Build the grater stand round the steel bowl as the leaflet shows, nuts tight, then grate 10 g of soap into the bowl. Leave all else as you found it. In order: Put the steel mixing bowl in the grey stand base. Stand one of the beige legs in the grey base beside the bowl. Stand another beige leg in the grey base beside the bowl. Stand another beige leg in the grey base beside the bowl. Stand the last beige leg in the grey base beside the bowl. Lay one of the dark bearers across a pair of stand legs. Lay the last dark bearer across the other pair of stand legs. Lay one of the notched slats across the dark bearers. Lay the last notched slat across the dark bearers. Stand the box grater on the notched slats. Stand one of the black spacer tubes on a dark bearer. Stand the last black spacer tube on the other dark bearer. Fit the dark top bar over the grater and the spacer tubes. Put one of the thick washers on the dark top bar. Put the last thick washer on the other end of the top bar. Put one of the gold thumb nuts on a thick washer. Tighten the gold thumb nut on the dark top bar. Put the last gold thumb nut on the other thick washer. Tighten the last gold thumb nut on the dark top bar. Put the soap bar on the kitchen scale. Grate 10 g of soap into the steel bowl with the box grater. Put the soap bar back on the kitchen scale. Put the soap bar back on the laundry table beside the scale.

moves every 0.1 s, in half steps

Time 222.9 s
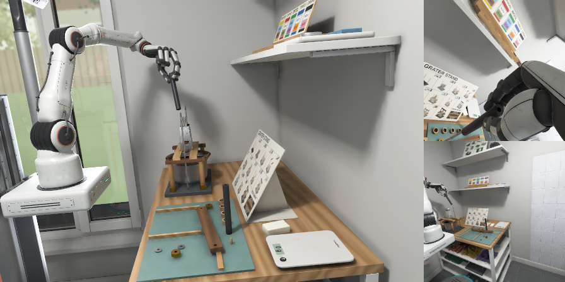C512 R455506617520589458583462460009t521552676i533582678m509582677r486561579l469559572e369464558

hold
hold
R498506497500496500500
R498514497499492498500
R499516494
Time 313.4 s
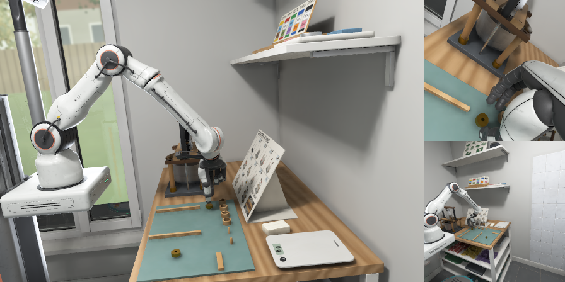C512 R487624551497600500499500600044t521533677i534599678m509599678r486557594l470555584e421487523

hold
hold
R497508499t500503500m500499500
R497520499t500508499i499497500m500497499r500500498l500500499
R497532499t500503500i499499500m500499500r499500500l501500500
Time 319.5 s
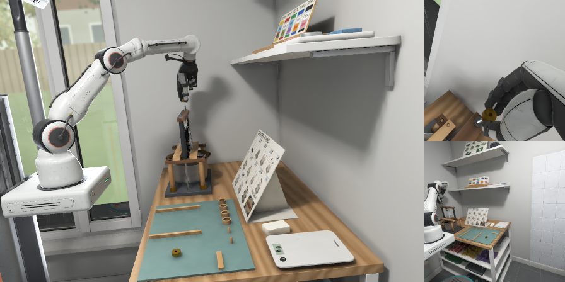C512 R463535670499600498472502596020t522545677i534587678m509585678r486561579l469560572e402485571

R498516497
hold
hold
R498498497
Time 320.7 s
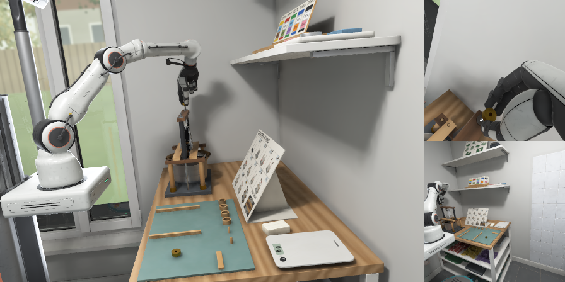C512 R463539670498600499473500596020t522544677i534587678m509585678r486561579l469560572e402484571

R496502500t501515496m500493497
R495502498t501516496i498491497
R493502495
R494502494
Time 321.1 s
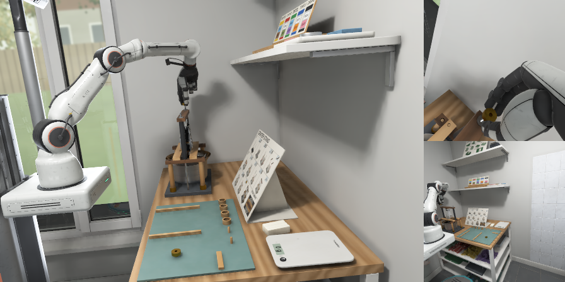C512 R463539670499600499473500596020t521544677i534586678m509585677r486561579l469560572e402484570

R496502493
R501504493
R503504494
R501508497
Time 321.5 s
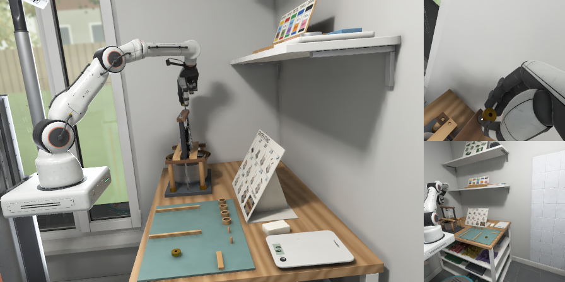C512 R463540670498600499473501596020t522544677i534587678m509585677r486561579l469560572e402484570

R496508500t501513496i499493498m500495498
R496504500500500500500t501511497i499494498m500496498
hold
hold
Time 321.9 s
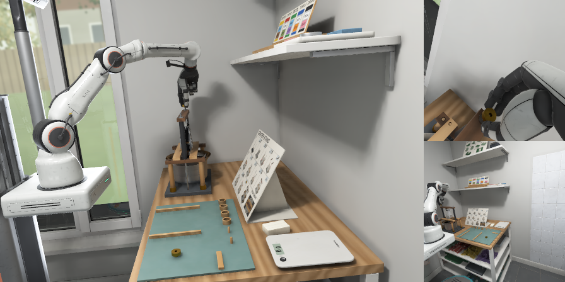C512 R463542670498600499473501596021t522544677i534587678m509585677r486561579l469560572e402484570

R497500499t501514496i499493498m500495498
R497506499t501516496i498492498m500494498
R499508498
R499508498
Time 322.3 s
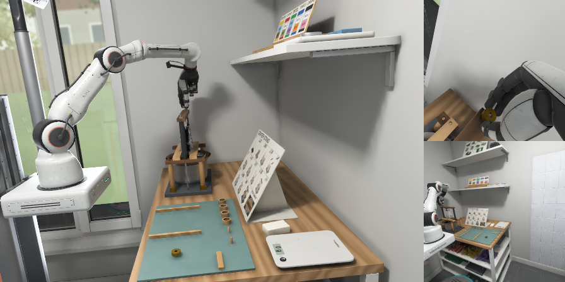C512 R463543670498600499473501596020t522544677i534586678m509584677r486561579l469560572e402484570

Rt501517496
R497500499
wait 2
Rt500509498i499496499m500497499
Rt500500499i500499500m500499500
Rt500499500i500501500m500501500
Rt500499500i500502500m500502500
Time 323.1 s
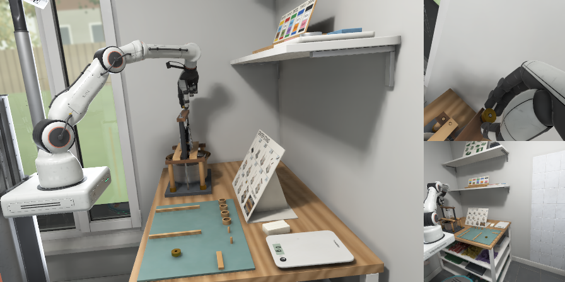C512 R463543670498600499473501596024t522541677i534587678m509585677r486561579l469560572e402484570

Rt500499500i500503500m500503500
Rt500498500i500503500m500503500
Rt500496499i500505500m500507500r500498505l501498505
Rt500497499m500507500l500498504
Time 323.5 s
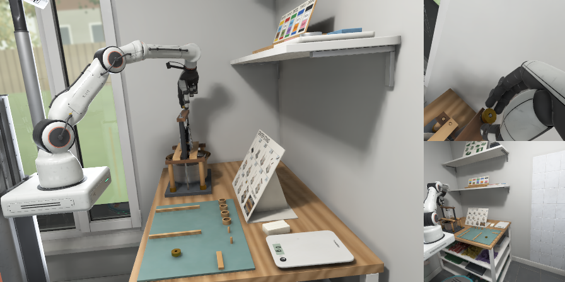C512 R463544670498600499473501596032t521538677i534592678m509591677r486559582l469558575e402484570

Rt500500499i500503500r500498510l501497508
Rt500501500r500498507l500499505
Rr499500505l500500504
R496502497r500500503l500500502
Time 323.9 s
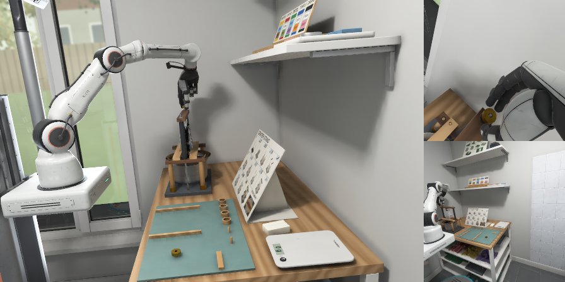C512 R463544670498600499473501596035t522538677i534594678m509594678r486558590l469557581e402484570

R495504498501500497500r500500503l501500502
R493502499l501500502
R492498498501500497500r500499502l501500502
Rt500501500
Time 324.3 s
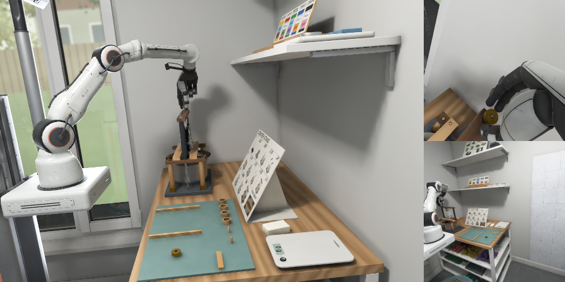C512 R462544670500600499473501596035t521538677i534594678m509594678r486557594l470556584e400483570

R498498497l500499501
Rl500499501
hold
hold
hold
R498498497
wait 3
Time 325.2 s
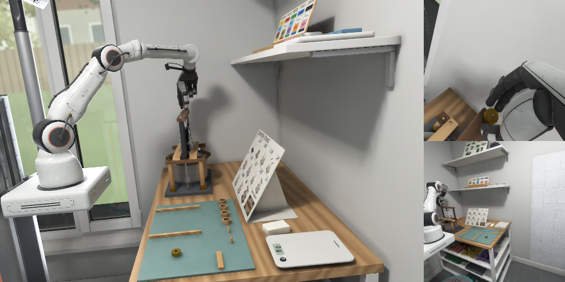C512 R462545670500600499473501596034t522539677i534594678m509594678r486557594l470555585e400482570

R495494503
R490492510
R473494513
R459496514
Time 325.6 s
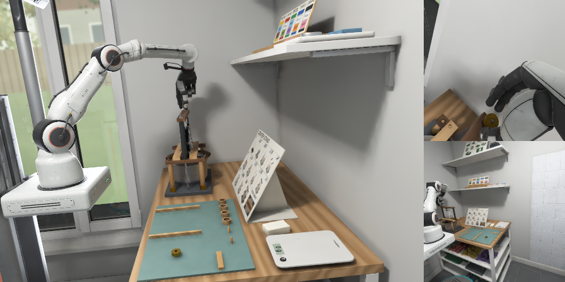C512 R459544672500600499473501596041t520532678i534594678m509594678r486557594l470555585e399482570

R460496527t502507499
R475498541t501510498
R501500543t499512498
R527500535t496510498
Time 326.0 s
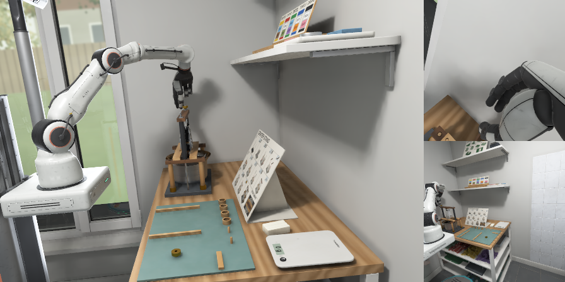C512 R456544681500600499473501596031t526542676i534594678m509594678r486557594l470555585e399484574

R544500512t495505499
R545500491502500499500t495501500
R534498470t496497501
R517498456t497493501
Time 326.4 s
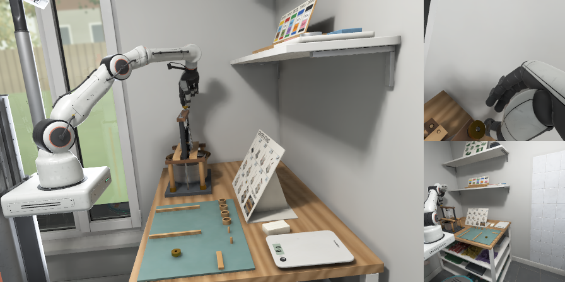C512 R464544679500600499473501596023t518549674i534594678m509594678r486557594l470555585e405491577

R494498453t499490502
R472498458t502488502
R456498479t507490502
R448498501t510496501
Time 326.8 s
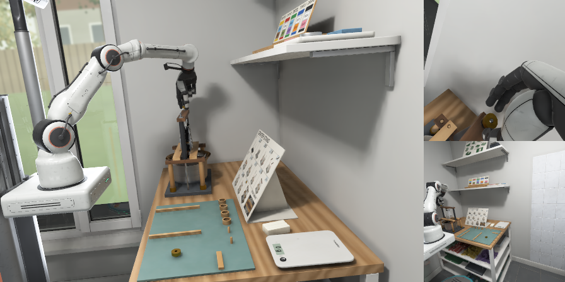C512 R460544672500600500473500596041t517532677i534594678m509594678r486557594l470555585e399482570

R457500526t509502501
R474498540t506507500
R503500542t502510499
R524498535t498510499
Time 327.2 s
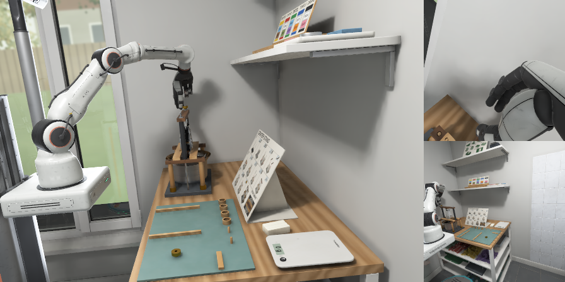C512 R456544680500600499473501596036t529537677i534594678m509594678r486557594l470555585e399484574

R542500513t495507499
R548500492t493502499
R537502468t492498500
R520502454t493492501
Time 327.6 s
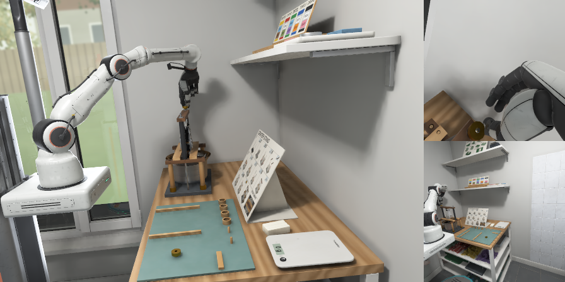C512 R464544679500600499473501596022t519551674i534594678m509594678r486557594l470555585e404491577

R495500450t496488502
R472500458t501486503
R454498480t506489502
R451498502t508496501
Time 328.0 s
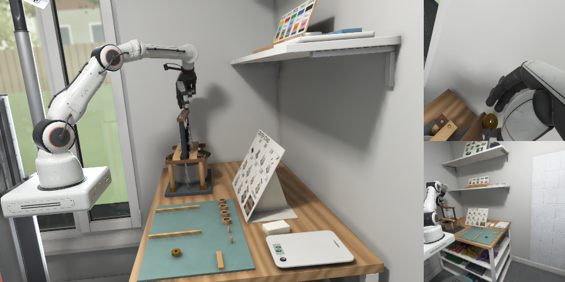C512 R459545672500600500473500596042t516531677i534594678m509594678r486557594l470555585e399482570

R459498525t508501501
R476498539t506506500
R501500543t503511499
R524500535t498513498
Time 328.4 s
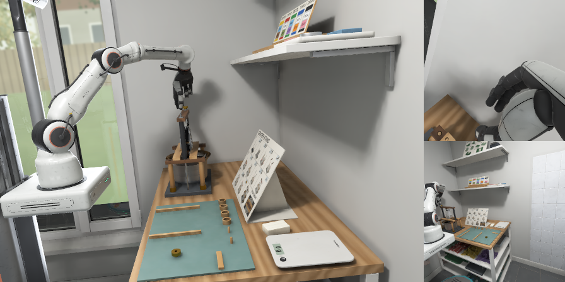C512 R456545679500600499473501596041t528532678i534594678m509594678r486557594l470555585e399484574

R542500513t494510498
R548500492t491505499
R540500469t492498500
R520500454t493493502
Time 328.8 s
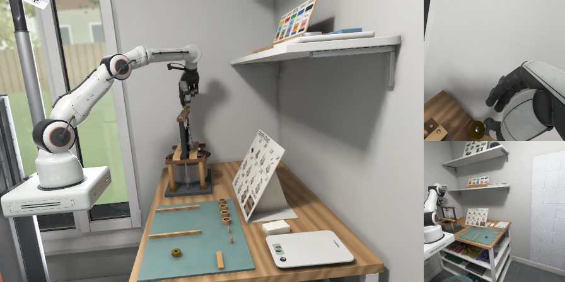C512 R464545679500600499473501596023t519550674i534594678m509594678r486557594l470555585e404491577

R494500453t497489503
R476500456t501488503
R477496467t505490502
R489496476t508496501
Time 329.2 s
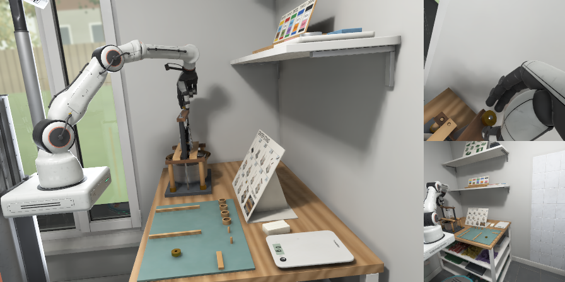C512 R462545671500600500473500596037t518535677i534594678m509594678r486557594l470555585e400483570

R498496488t506499500
Rt502502499
Rt500503499
R498498497
Rt500502500
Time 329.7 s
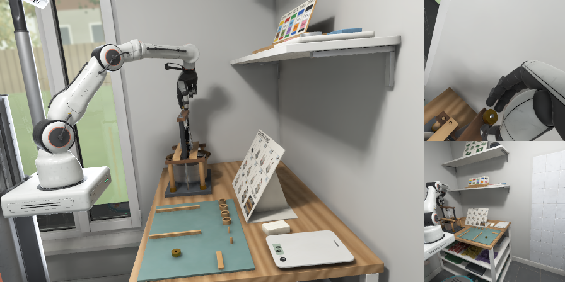C512 R462545670500600499473501596035t521538677i534594678m509594678r486557594l470555585e400482569

R496500505
R491500512t500501500
R475500512
R461500513
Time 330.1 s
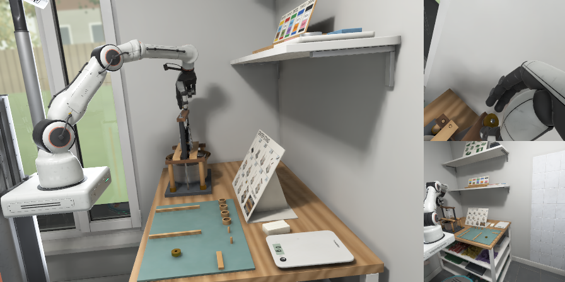C512 R459545672500600499473501596040t520533677i534594678m509594678r486557594l470555585e399482570

R462498526t501506499
R475498541t501509499
R502498545t499512498
R525498536t496512498
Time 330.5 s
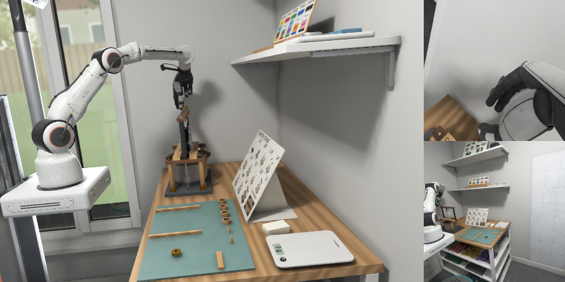C512 R456545680500600499473501596032t526541676i534594678m509594678r486557594l470555585e399484574

R542500513t494507498
R545500491t494501500
R535500469t496497500
R519498455t497493501
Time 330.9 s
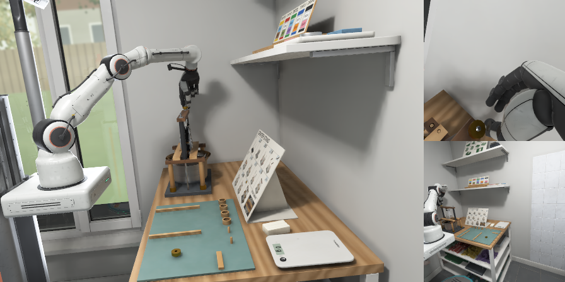C512 R464545680500600499473501596023t519549674i534594678m509594678r486557594l470555585e404491577

R494498453t499490502
R473498460t502489503
R454498480t506491503
R448498497t509497501
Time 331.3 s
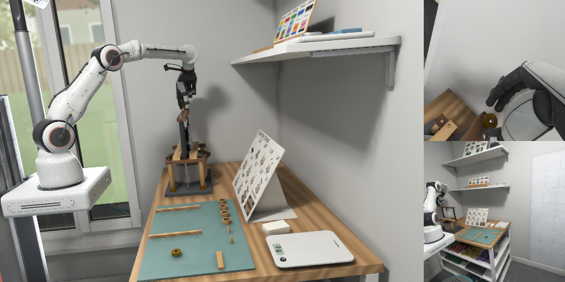C512 R460545672501600500473501596041t515532678i534594678m509594678r486557594l470555585e399482570

R458498498t510502500
R476498490t508507499
R516496484t504506499
R546494484t499503500
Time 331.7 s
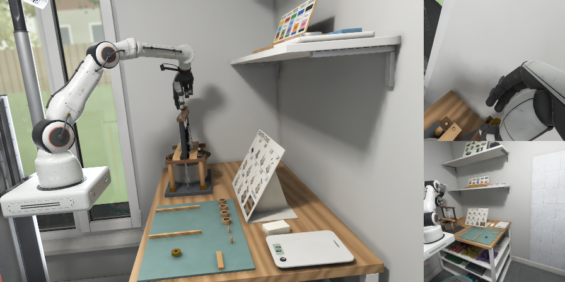C512 R458545671501600499473501596035t524538677i534594678m509594678r486557594l470555585e397479568

R539496487t497502500
hold
R498496497
hold
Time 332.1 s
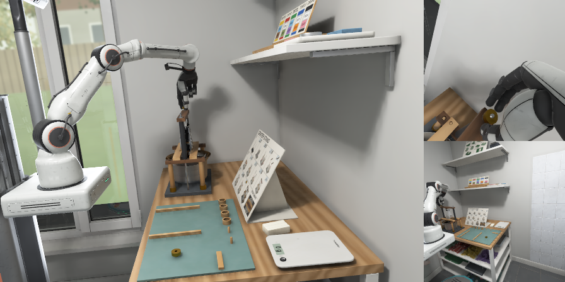C512 R462545670500600499473501596034t521539677i534594678m509594678r486557594l470555585e400482569

Rt500503500i500497500m500498500
R498498497t500505500i500495500m500496500
R497498495t500505500i500495500m500496500
Rt500500499i500495500m500496500
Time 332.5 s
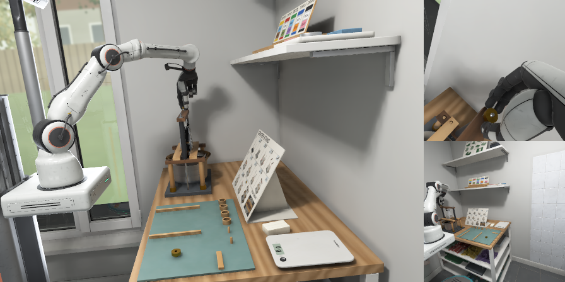C512 R462545669500600499473501596026t521543677i534589678m509590678r486557594l470555585e400482569

Rt500499500i500495500m500496501
Ri500495500m500496500
Ri500500499m500495500
Rt501507499i499496499m500497499r500500499
Rt502520494i498490497m499491496r500501496l501501497
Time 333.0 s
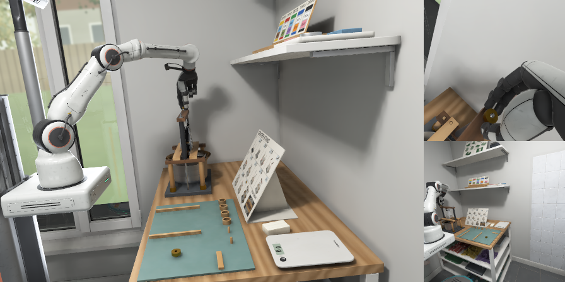C512 R462545670500600499473501596023t521542677i534586678m509586678r486557594l470555585e400482569

R498498497500502500500t503531489i497484495m499486493r500500496l501501496
R496498497500508500500t502524492i498487495m499488494r500500496
R497496499500518500500r500500496l501501496
R497496499499528498500r500500496
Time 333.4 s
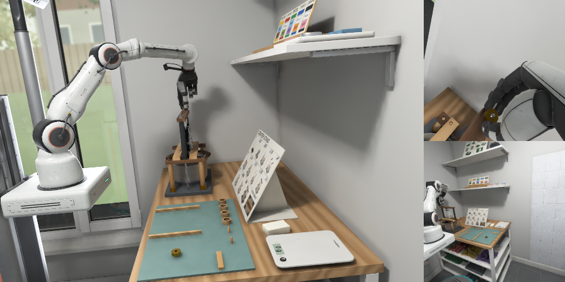C512 R462545670500600499479501598020t521544676i534584677m509585677r486557588l470557580e398480568

R498496497501536497500t503525492i498488496r500501496l500501497
R498496497501540497500t503529490i498486495m500487494r500501496l500501497
R498496497502540499500t504532489i497485495m499485494r500501496l500501497
R499498498502540499500t504533488i497484494m499484493r499501496l500501497
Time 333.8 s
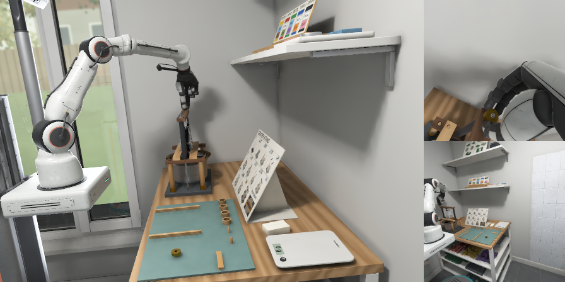C512 R462545670500600499504501600019t521544676i534584677m509586677r486558584l470558576e391474564

R499498498499540498500l500501497
R499498498499540498500i497484494r499502498
R498498497499540498500
R498498497499540498500
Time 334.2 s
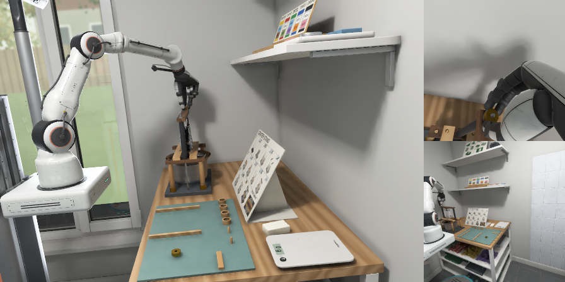C512 R462545670499600499538501593019t521544676i534583677m509586678r486560580l469559573e385470561

R498498497499540498500r500502499
R498498497499540498500
R498498497499538498500
R498498497499538498500
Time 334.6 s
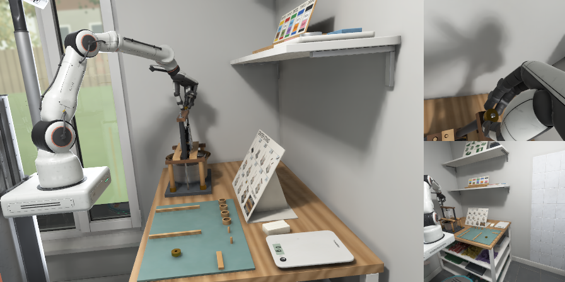C512 R462545670500600499563501577019t521544676i534584677m509586678r486561580l469559572e381468560

R498498497499540498500
R498498497500542500500
R498498497500540500500
R496498497497540499500
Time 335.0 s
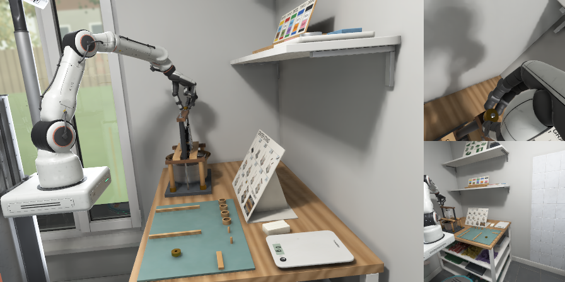C512 R462545670500600500584500555019t520545676i534584678m509586678r486561580l469559572e379468562

R496498497497538499500
R498498497500524500500
hold
hold
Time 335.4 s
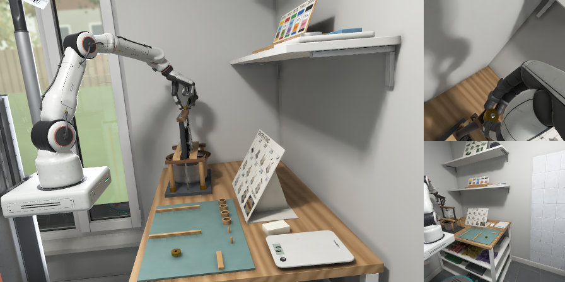C512 R462545670500600500592500539019t520545676i534584678m509586678r486561580l469559572e378469564

R498498497497510499500
R496498497498522501500
R496498497500536500500t506533488i496483494
R495498496500548500500
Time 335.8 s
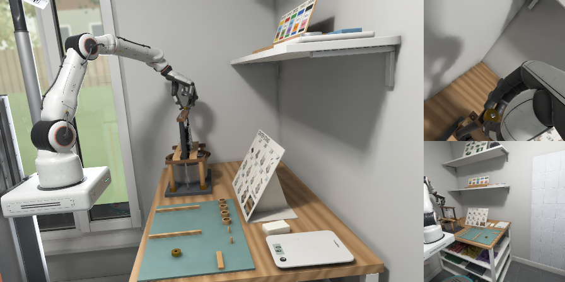C512 R462545670500600500597500524019t520545676i534584678m509586678r486561580l469559572e378471568

R496498497498554501500
R496498497498552501500
R496498497498552501500
R496498497498548501500
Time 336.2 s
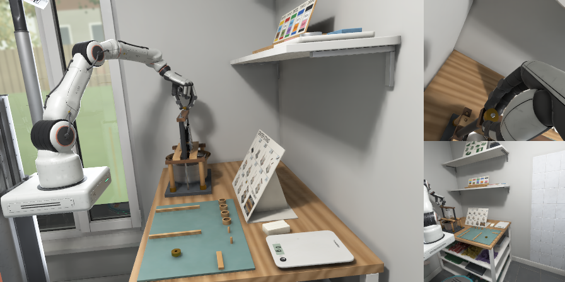C512 R462544670501600500599499484019t521545676i533584678m509586678r486561580l469559572e381477577

R496498497498530501500
hold
hold
hold
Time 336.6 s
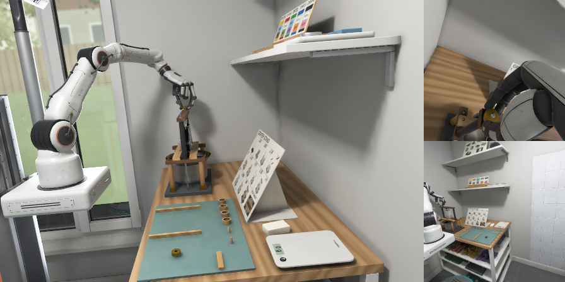C512 R462545670501600500595499470019t521545676i533584678m509586678r486561580l469559572e382481582

R494498497498506501500
R494498497499514503500
R496498497499522503500
R496498497500528500500
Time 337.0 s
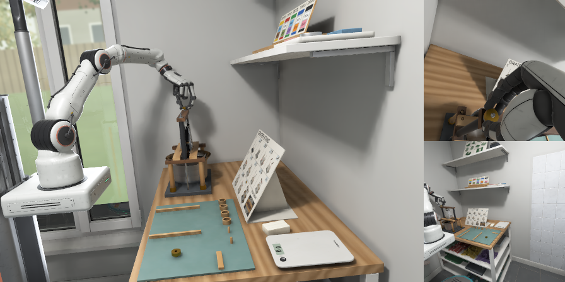C512 R462544670500600500592500461019t521545676i533584678m509586678r486561580l469559572e383485585

R496498497500532500500
R495498496498534501500
R495498496499532503500
R495498496499530503500
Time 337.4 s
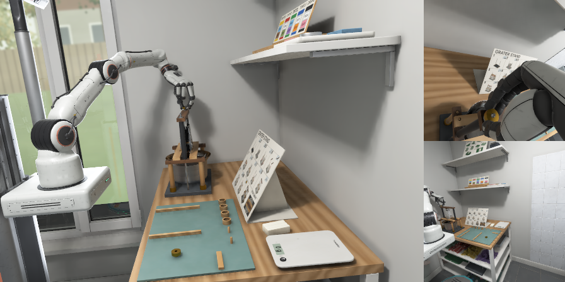C512 R462544670501600499581499442018t521545676i533584678m509586678r486561580l469559572e387496594

R494500497499518503500
R494500497500506500500
hold
hold
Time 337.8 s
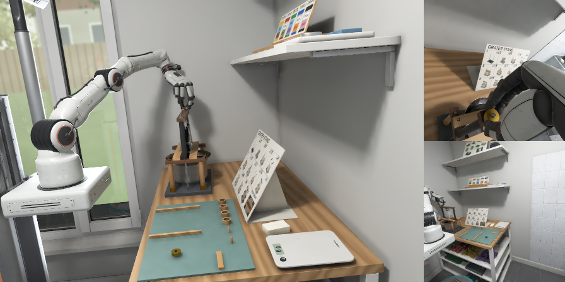C512 R463544670501600500574499433018t521546676i533583678m509587678r486561580l469559572e389503598

Rt504524492i498487495m499486494
Rt501508498i499496498m500495498
R494498497t500499500i500501500m500501500
Rt500499500i500501500m500501500
Rt500498500i500501500m500501500
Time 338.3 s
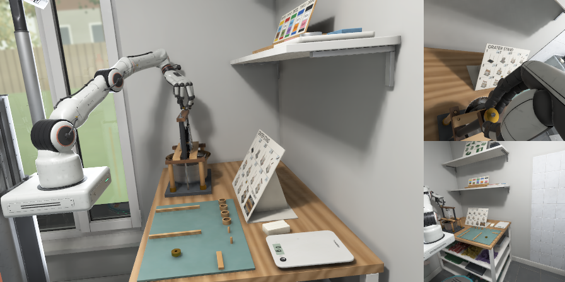C512 R462544670501600500574499433023t520544676i534586678m509590679r486561580l469559572e389503598

Rt500498500i499501500m500501500
Rt500495500i499506500m500504499r500499502l500499502
Rt501496500i499508499m500505499r500500505l500499504
Ri500508499r500499506l500498504
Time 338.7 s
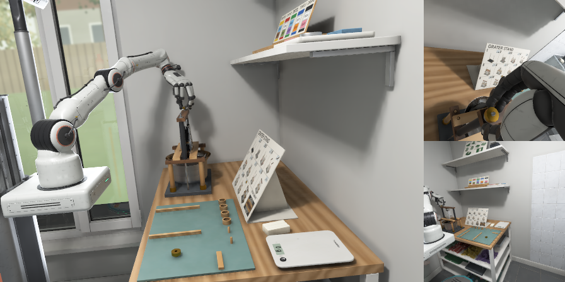C512 R462544670501600500574499433033t521539676i533593678m509594678r486560583l469558576e389503598

Ri501503500m500501500r500495506l501498507
Ri501500501r500496506l501498506
Rt500499501i500498501m500499500r500499507l500501504
Rl501500503
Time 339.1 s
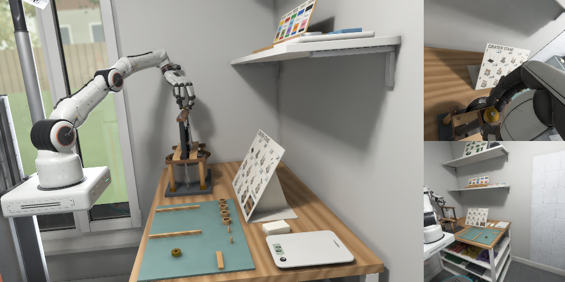C512 R462544670501600499574499433035t521539676i533594678m509594678r486557592l469557582e389503598

hold
R498496497
Rl500499501
hold
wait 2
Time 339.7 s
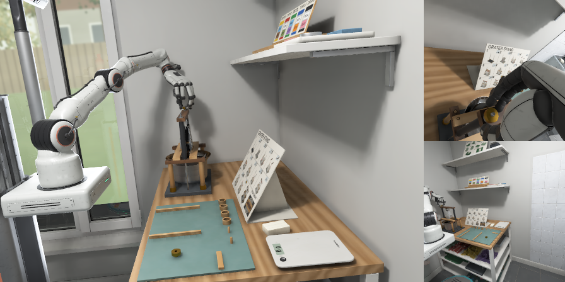C512 R462544670501600499574499433035t521538677i533594678m509594678r486557593l469555584e389503598

hold
R497500495
hold
hold
hold
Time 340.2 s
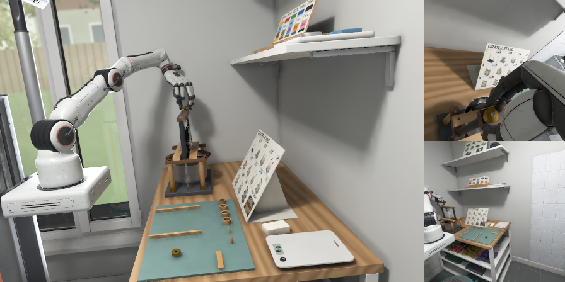C512 R462544670501600499574499433035t521538677i533594678m509594678r486557593l469555584e389503598

R499498494500492500500
R499498494500482500500
R498496492500472500500
R497496495502462499500
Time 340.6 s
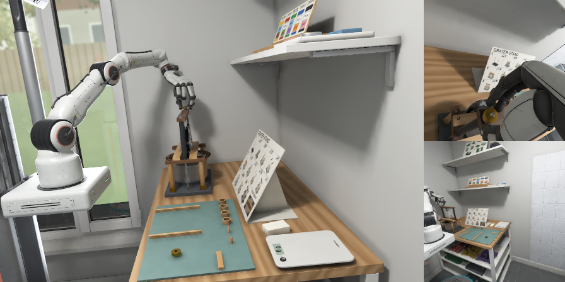C512 R462545670500600499582499443035t521538677i533594678m509594678r486557593l469555584e387494592

R496498497502458499500
R496498497502460499500
R499498498502460499500
R499496498502458499500
